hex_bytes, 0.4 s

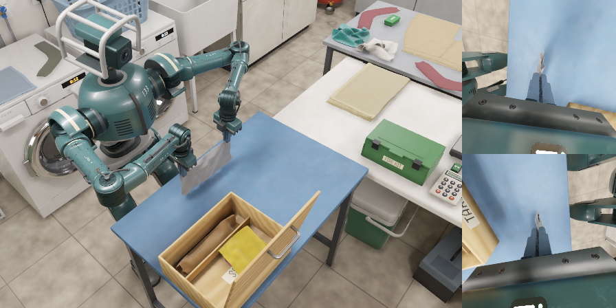R -220 1128 1008, -7 100 6, -73 -9 68, 3. L -57 1128 1187, -7 100 5, 74 8 -67, 3. Base. Camera 2084, -3 72 70, 100 4 0

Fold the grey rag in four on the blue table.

800800800800800800F36800800800800800800F31800800800
